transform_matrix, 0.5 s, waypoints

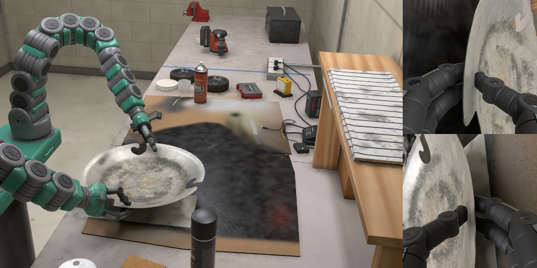R 614 -344 88, 60 59 -54, -2 -67 -75, 0, tips 0 -9 145, 12 5 146, -12 4 145. L 621 15 87, 55 -63 -55, -2 -67 74, 0, tips 0 11 144, 12 -4 145, -12 -1 146. Camera 967 -1474 930, -11 88 -45, 99 13 3
right matrix: 0.804 -0.016 0.595 0.614 -0.452 -0.666 0.593 -0.344 0.387 -0.745 -0.543 0.088; gripper: 0.000; thumb: 0.000 -0.009 0.145; index: 0.012 0.005 0.146; middle: -0.012 0.004 0.145
left matrix: 0.835 -0.020 0.551 0.621 0.397 -0.671 -0.626 0.015 0.382 0.741 -0.552 0.087; gripper: 0.000; thumb: 0.000 0.011 0.144; index: 0.012 -0.004 0.145; middle: -0.012 -0.001 0.146

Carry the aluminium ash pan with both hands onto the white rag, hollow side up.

right matrix: 0.788 -0.043 0.614 0.598 -0.480 -0.667 0.569 -0.401 0.386 -0.743 -0.546 0.060; thumb: 0.000 0.019 0.127; index: 0.012 -0.017 0.132; middle: -0.012 -0.014 0.134
left matrix: 0.847 -0.053 0.528 0.622 0.362 -0.670 -0.648 -0.041 0.389 0.740 -0.549 0.059; thumb: 0.000 -0.016 0.128; index: 0.012 0.015 0.134; middle: -0.012 0.021 0.130
